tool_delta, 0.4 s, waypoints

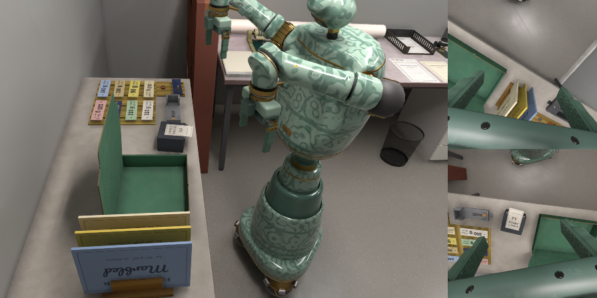R 18 540 1223, 0 100 0, 46 0 -89, 110. L 132 572 767, -1 100 0, 46 0 -89, 110. Base. Camera 1823, 6 63 77, 100 -9 0

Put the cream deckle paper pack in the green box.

R498501500500500500500 L499501500500501500500 B524525476
